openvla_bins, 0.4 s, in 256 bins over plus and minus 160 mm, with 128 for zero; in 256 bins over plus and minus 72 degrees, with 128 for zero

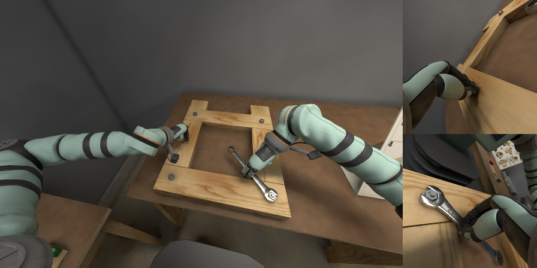R 161 124 428, -1 63 77, -87 38 -32, 13, tips 12 26 105, 17 52 105, 3 52 105. L -63 19 544, 16 42 89, -49 82 -30, 0, tips 11 -42 103, 18 -41 105, 3 -43 105. Base. Camera 459, -3 -68 -74

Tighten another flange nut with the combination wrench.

135 125 130 129 136 136 1 128 128 128 128 128 128 128 128 128 128 128 128 128 128 128 0 128 128 128 128 128 128 128 128 128 128 128 128
